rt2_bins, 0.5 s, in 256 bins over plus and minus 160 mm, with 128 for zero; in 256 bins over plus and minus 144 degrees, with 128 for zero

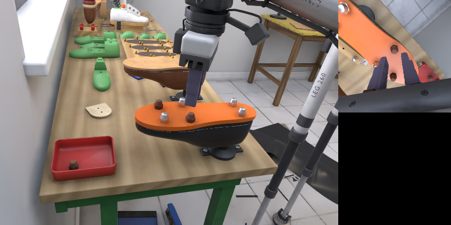R 700 -129 170, 0 0 -100, 77 64 0, 25. Camera 998 188 395, -52 -67 -53, -82 56 10

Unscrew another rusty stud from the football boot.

0 127 130 100 128 128 128 197
